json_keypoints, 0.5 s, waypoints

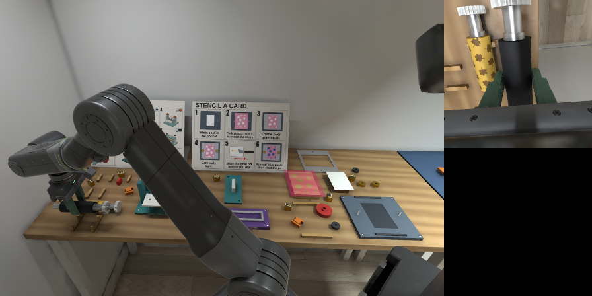R 618 240 97, 0 0 -100, -74 67 0, 37. Base. Camera -102 252 693, 63 -54 -56, -65 -76 0
{"arm": {"points": [618.4, 239.8, 216.7, 639.7, 220.5, 96.7, 597.2, 259.2, 96.7]}, "base": [0.0, 0.0, 0.000]}

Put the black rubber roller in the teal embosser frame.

{"arm": {"points": [596.2, 157.7, 292.3, 615.6, 143.7, 172.3, 580.4, 175.9, 172.3]}}
